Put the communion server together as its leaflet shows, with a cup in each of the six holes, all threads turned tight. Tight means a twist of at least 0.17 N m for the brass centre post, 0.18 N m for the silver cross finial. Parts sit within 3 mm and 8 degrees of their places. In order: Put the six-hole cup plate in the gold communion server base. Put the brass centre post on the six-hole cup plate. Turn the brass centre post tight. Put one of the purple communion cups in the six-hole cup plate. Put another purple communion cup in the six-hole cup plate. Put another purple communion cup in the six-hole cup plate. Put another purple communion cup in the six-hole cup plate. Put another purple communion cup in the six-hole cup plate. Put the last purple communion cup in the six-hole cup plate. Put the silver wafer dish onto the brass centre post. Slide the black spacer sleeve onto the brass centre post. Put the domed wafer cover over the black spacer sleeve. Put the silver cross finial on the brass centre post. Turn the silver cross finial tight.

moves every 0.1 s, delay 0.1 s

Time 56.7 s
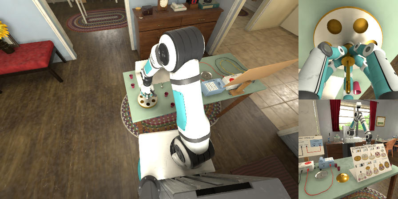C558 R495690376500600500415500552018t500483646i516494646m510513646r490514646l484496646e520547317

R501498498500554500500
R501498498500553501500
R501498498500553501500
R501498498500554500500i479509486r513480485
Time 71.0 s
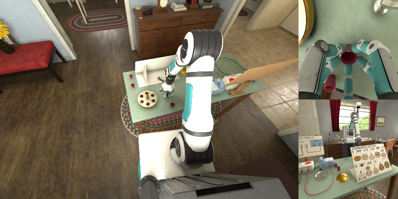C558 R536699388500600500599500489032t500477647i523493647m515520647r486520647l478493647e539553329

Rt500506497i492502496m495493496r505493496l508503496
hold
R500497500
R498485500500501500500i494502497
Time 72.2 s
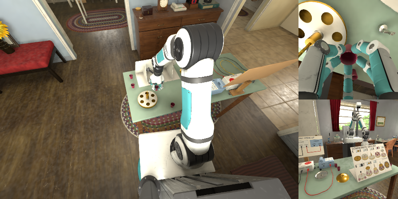C558 R511676389501600500598499478030t500478646i522493646m514519646r486518646l479493647e530544317

R453481493500504501500
R452488486500503500500
R455497483500504500500
R467517486500506501500
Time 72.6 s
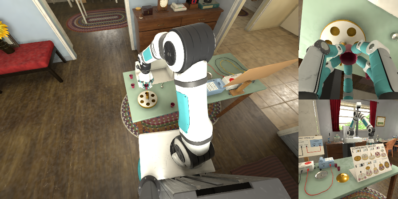C558 R488670384501600501596499472030t500478646i522493646m514519646r486518646l479493647e521543312

R480535491499509501500
R492540496499510501500
R498533498500509501500
R501518499
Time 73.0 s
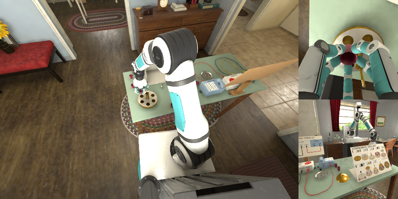C558 R482685382500600499591499459030t500478646i522493646m514519646r486518646l479493647e515549318

R501505499
Ri494501498r505495497
R501499499
R501501499
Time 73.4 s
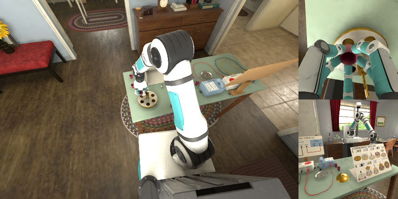C558 R482686382500600500591500459030t500478646i522493646m514519646r486519646l479493647e515550319

R501509499
R501517500
R501521500
R501520499
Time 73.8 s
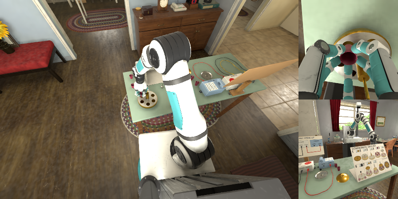C558 R482693382500600500591500459030t500478646i522493646m514519646r487519646l479493647e513553322

R501515499
R501509499t500503499i495501498m497496498r504496498l505502498
Rt500501499i498500499m499499499r501499499l502501499
R501500499t500499500i501500500m500501500r500501500l499500500
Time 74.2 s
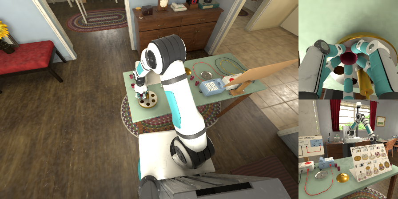C558 R482698382500600500591500459030t500477647i522493646m514519647r486519646l479493647e512556324

hold
Rt500499500i501500500m500501500r499501500l499500500
Rt500499500m501501500
Rt500497500i503499500m502502500r498502500l497499500
Rt500496500i504498500m503503500r498503500l496499500
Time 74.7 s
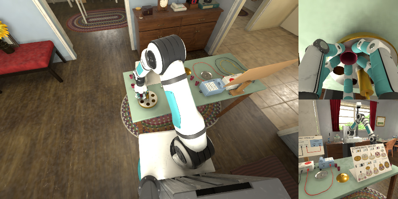C558 R482698382500600500591500459034t500476647i524492647m515521647r485520647l477493647e512556324

Ri503499500m502502500l495498500
Rl497499500
Rt500499500i501500500
Rt500499500
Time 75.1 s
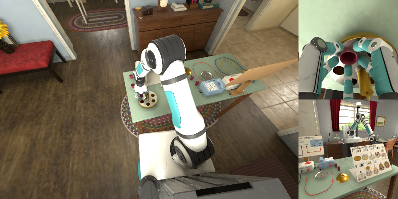C558 R482698382500600500591500459041t500471647i527491647m517523647r483523647l473491647e512556324

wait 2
R501485499502500501500t500497500i503499500m501503500r498503500l497499500
R502469499505500502500t500496500i504499500m502504500r497504500l496499500
R502457498510499505500
R503452496514497507500
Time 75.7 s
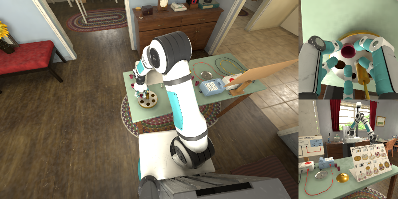C558 R482687382496600508591507459048t500468647i530490647m519526647r481526647l470490647e516548317

R508450491516497507500
R515452485515498507500
R525462477513500506500
R535473472512501504500
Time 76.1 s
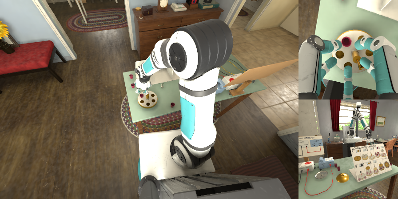C558 R486669379487595527591523465050t500467647i531490647m519527647r481527647l469490647e524536301

R543486474509504502500
R549496480506507501500
R551504487502508500500
R552509491499509498500
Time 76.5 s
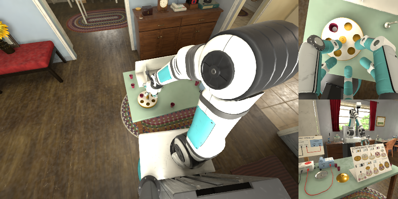C558 R507664369486591540587530461050t500467647i531490647m519527647r480527647l469490647e536529282

R553514494495510497500
R553517495491511496500
R550520495487511496500
R546523494485510497500
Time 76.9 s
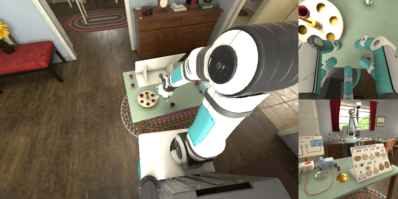C558 R529671366496595530581521445050t500467647i531490647m519527647r480527647l469490647e539530287

R541527493483508498500
R536530493482507498500
R528530494484506499500
R520527495488504499500
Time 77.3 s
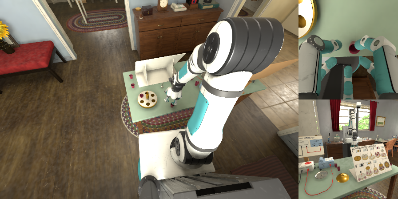C558 R544684362499600506575505434050t500467647i531490647m519527647r480527647l469490647e543536303

R511516496493502499500
hold
hold
hold
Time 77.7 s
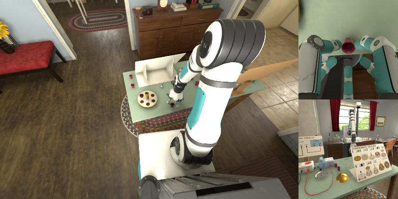C558 R546688361500600500573500432050t500467647i531490647m519527647r480527647l469490647e544538309

R501508499
R502517498
R502521498
R501519499t500502500i498500500m499498500r501498500l503501500
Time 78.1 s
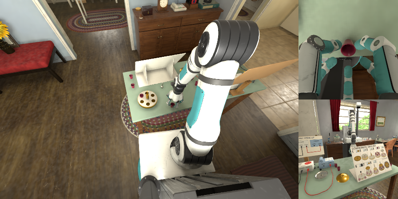C558 R547694361500600500574500432050t500467647i531490647m519527647r480527647l469490647e544541314

R500515499t500505500i495501500m497495500r503495500l506502500
R500509499t500508500i492503500m495492500r505493500l509503500
R501504499t500510500i490504500m494491500r507491500l506502500
R501501499t500505500i495502500m496495500r504495500l506502500
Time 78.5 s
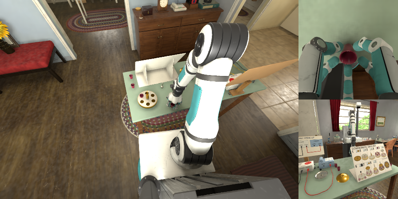C558 R547699361500600500573500432035t500475647i525492647m515521647r485521647l476492647e544544318

Rt500505500i495502500m497496500r503496500l505501500
Rt500503498i496501497m497496497r503496497l506502497
Rt500505497i492502496m495493495r505493495l508503495
Ri493502496
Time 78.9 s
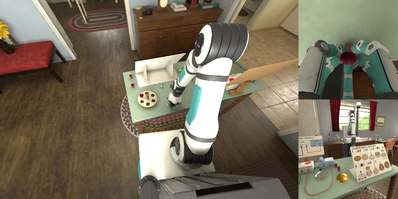C558 R547699361500600500573500432030t500477647i522493647m514518647r487519647l478493647e544544318

R500498500i494502497r504495497l507502497
R498487500m495495497r503495498
R493475500
R480470500500499500500
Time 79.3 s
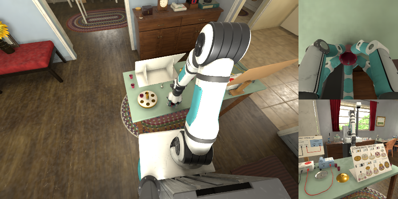C558 R545694361500600500573500432029t500477646i521493646m513518646r487518646l479493646e543541313

R467471500500497500500
R460472501500496500500
R458473501500495501500
R457474501499495501500
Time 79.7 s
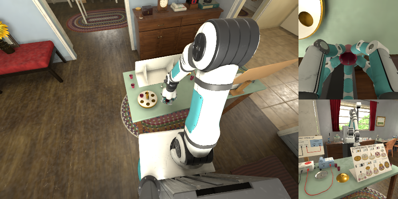C558 R529682362501600501577500436029t500478646i521493646m513518646r487518646l479493647e537536304

R457475501499495501500
R457475500500495501500
R456477500500496501500
R455481502500496501500
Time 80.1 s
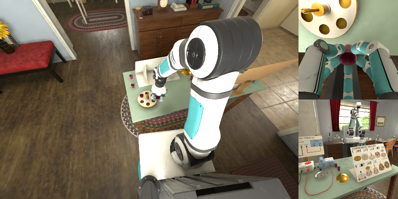C558 R510672362500600500581500442029t500478646i521493646m513518646r487518646l479493647e532533297

R454486505500496501500
R455497508
R457510511
R465524512500501500500
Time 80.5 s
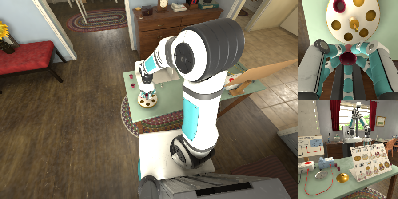C558 R491671366500600500583500445029t500478646i521493646m513518646r487518646l479493647e524536301

R475533510500503501500
R487535505500504501500
R497531501500504501500
R501518499
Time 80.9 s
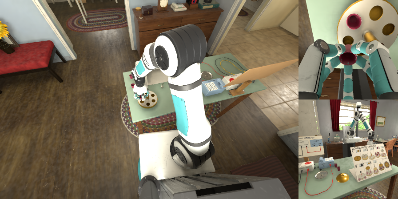C558 R483685368501600499581499441029t500478646i521493646m513518646r487518646l479493647e516544311

hold
hold
hold
R501509501i495503498m496495498l508502496
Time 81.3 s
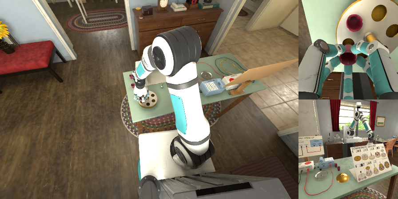C558 R483686368500600500580500441029t500478646i521493646m513518646r487518646l479493647e516545312

R501518501
R501522501
R501520500
R501515499
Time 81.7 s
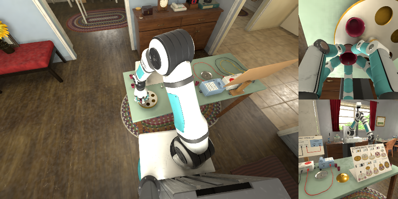C558 R483695369500600500580500440029t500478646i522494646m514518647r487518646l479493646e513549317

R501509499t500503499i496502498m497496498r502496498l505501498
Rt500501499i499501499m499498499r501499499l502500499
R501500499t500499500i501500500m500501500r500501500l499500500
hold
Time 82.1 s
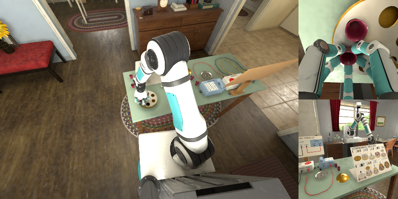C558 R483698369500600500580500441031t500477646i522493646m514519647r486519646l478493646e512551319

Rt500499500i501500500m501501500r499501500l499500500
Rt500499500i501500500m501501500
Rt500497500i503499500m502502500r498502500l497499500
Rt500497500i503499500m502503500r498503500
Rt500497500i503499500m502503500r498503500l496499500
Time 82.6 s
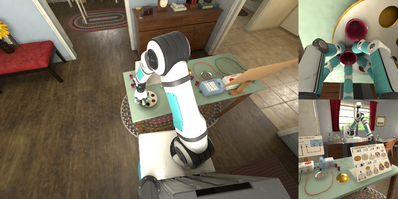C558 R483698369500600500580500441035t500475646i524493646m516520647r485521646l476492646e512551319

Rt500498500i502499500l497499500
Rr499501500
Rt500499500i501499500
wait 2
R500487499503500501500t500496500i504499500m502503499r497503500l496499500
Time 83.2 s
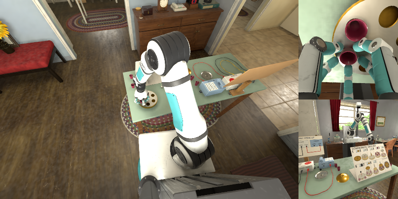C558 R483698369500600500580500441041t500472646i527491646m517523647r483523646l473491646e512551319

R498474500506500503500i504498500m502504499
R494468500510499506500t500496501m502503500l496499500
R490471501514498508500r499502500l498499500
R486471503516497510500i501500500
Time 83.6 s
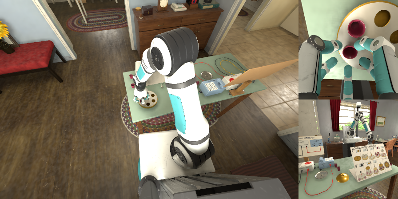C558 R481688369494599511581512442048t500468646i531490646m519526646r481526646l469490646e517542309

R483471508516497510500
R479475520514498509500
R475483533512499507500
R476495544505501503500
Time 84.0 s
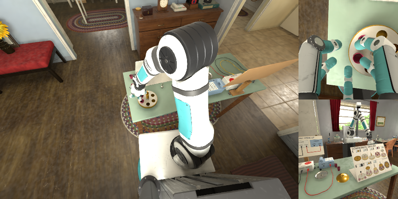C558 R472677377480593532579534450050t500467647i531490646m519526647r481527646l469490646e518539304

R480505549498502499500
R485511549491502495500
R489513546487502493500
R492512540485503492500
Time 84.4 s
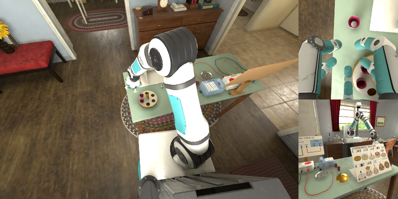C558 R464680397484595526579528446050t500467647i531490646m519526647r481527646l469490646e511552319

R494512534485502491500
R495514528486501492500
R497516523488502493500
R499510513492501495500
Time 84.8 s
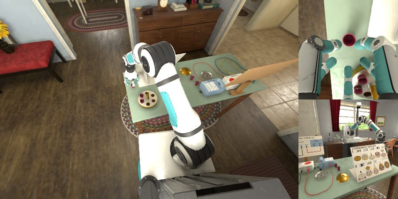C558 R462685409496600507580508440050t500467647i531490646m519526647r481527646l469490646e506566330

hold
R501498499
hold
R500500500
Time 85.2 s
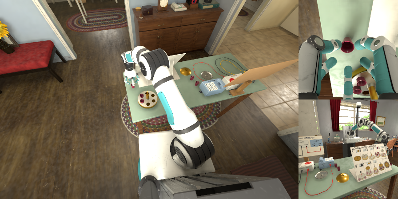C558 R461688412500600500580499439050t500467647i531490646m519526647r481527646l469490646e504574335

R500507499
R500515498
R500519498
R500519499t500502500i499500500m499499500r501499500l501500500
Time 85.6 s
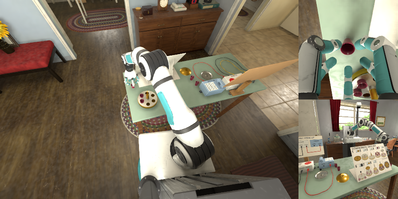C558 R461693412500600500580500439050t500467647i531490646m519526647r481527646l469490646e503578336

R501515499t500506500i496501500m497496500r503496500l504501500
R501510499t500509500i493502500m495493500r505494500l508502500
R501504499t500506500i490503500m493491500r506492500l510503500
R501501499t500506500i494502500m497496500r503496500l505502500
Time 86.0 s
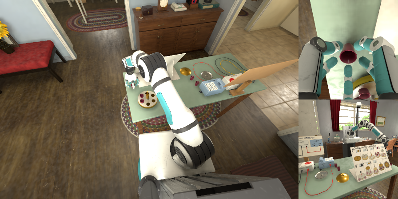C558 R461699412500600500580500439039t500474647i527491647m516522647r484523647l473491647e502580337

Rt500505500i495502500m497496500r503496500l505502500
Rt500502499i499501499m498498499r501498499l502501499
Rt500504497i495502497m495494496r503495497l506502497
Rt500505496i493502496m494492495r504494496l507502496
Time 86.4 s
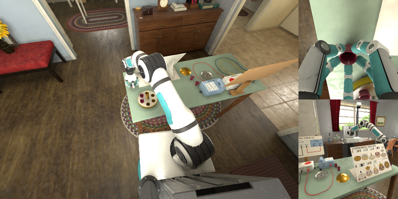C558 R461699412500600500580500439030t500477647i522493647m514519647r486519647l478493647e502580337

R501497499t500505497i494502497m495493496
R501487497500499501500t500504498m496494497
R501474494501496501500
R502463487501491500500
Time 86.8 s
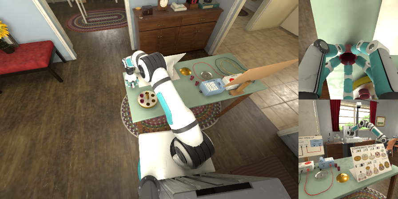C558 R461696411500600500580500440028t500478646i521493645m513517646r487518645l479493646e503576335

R504458480500487500500
R512458476499486500500
R521461475499486500500
R530466476500487499500
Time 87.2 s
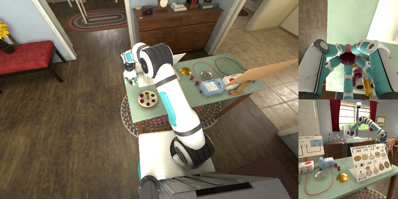C558 R464679403499600501590501456028t500478646i521493645m513517646r487518645l479493646e508560326

R536470477500489499500
R541474478499491500500
R543478479499491500500
R545485480499492500500
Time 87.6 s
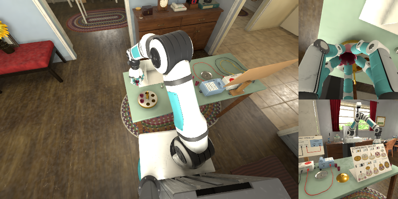C558 R479667394499600501596501471028t500478646i521493645m513517646r487518645l479493646e518546316

R546492481499493499500
R545506484500493499500
R542520487500493500500
R533533491500492500500
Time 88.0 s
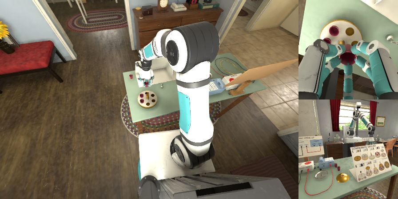C558 R498667387500600501598501482028t500478646i521493645m513517646r487518645l479493646e526541311

R523540494500490499500
R513539496500490499500
R505533498500492500500
R502519499500495500500i495501498m496493497r504496498l505503498
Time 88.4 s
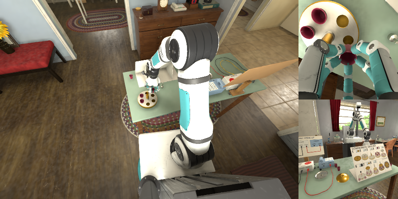C558 R506683385500600500600500496028t500478646i521493645m513517646r487518645l479493646e526546319

R501506499
hold
hold
R501508499
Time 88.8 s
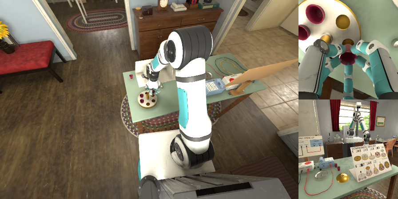C558 R506687385500600500600500499028t500478646i521493645m513517646r487518646l478493646e526547320

R501518499
R501523499t500504499m495494496l506502497
R501520500
R501514500
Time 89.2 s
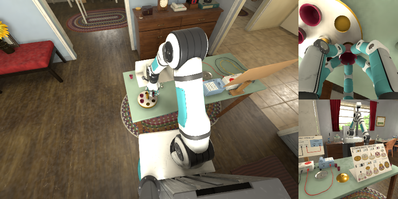C558 R506694384500600500600500499028t500477646i521493645m513517646r487518646l479493646e524552325

R501509499t500503498i496501498m496495497r502497498l505501498
R501504499t500501499i499500499m499498499r501499499l502500499
Rt500499500i501500500m500500501r500501500l499500500
Rm500501500r500501500
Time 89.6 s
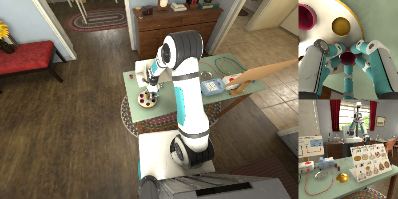C558 R506698384500600500600500499029t500477646i522492645m514517646r487518646l478493646e524553326

Rt500499500i501500500m500501500r499501500l499500500
Rt500499500m501501499r499501500l499500500
Rt500497500i503499500m502502500r498502500l497499500
Rt500497500i503499500m502503500r498503500l497499500
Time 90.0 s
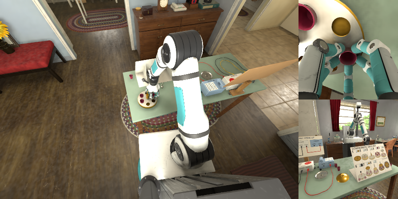C558 R506698384500600500600500499032t500475646i523492646m514519646r486520646l477493646e524553326

Rt500497500m503504500l497499500
Rt500498500i502499500m502503500r498502500
Ri502500501r499501501l498499500
Rt500499500r499501501
